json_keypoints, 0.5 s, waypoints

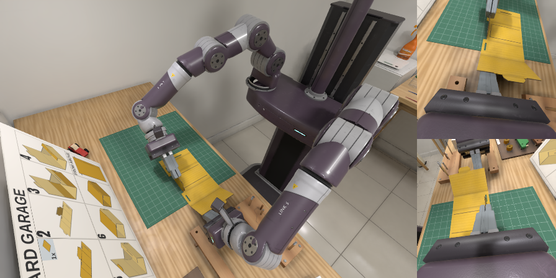R 568 -99 51, 7 82 -57, 100 -9 -1, 1. L 570 52 18, -7 -77 -64, -100 9 0, 0. Base. Camera 791 235 621, -51 -48 -71, -74 67 8
{"right": {"points": [559.1, -197.0, 120.0, 557.1, -98.2, 51.2, 578.2, -100.1, 51.1]}, "left": {"points": [578.5, 144.5, 94.7, 560.1, 53.1, 18.4, 580.0, 51.3, 18.4]}, "base": [0.0, 0.0, 0.000]}

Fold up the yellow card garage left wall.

{"right": {"points": [557.9, -196.0, 110.4, 556.5, -97.4, 41.4, 576.4, -99.3, 41.1]}, "left": {"points": [572.0, 78.0, 119.2, 553.7, -13.4, 42.9, 574.1, -15.2, 42.9]}}
